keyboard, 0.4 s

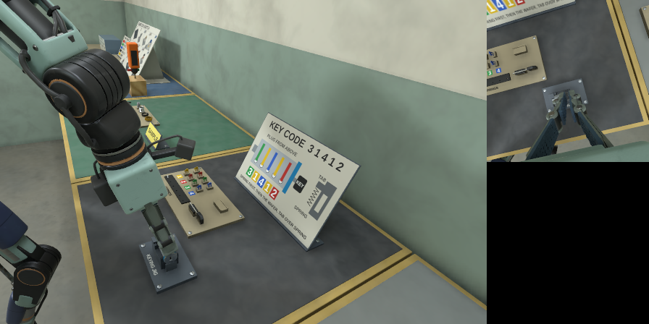R -100 371 367, 24 96 13, 52 -1 -85, 8. Camera 437, 4 49 87, 100 -9 0

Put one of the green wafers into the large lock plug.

> r12 w2
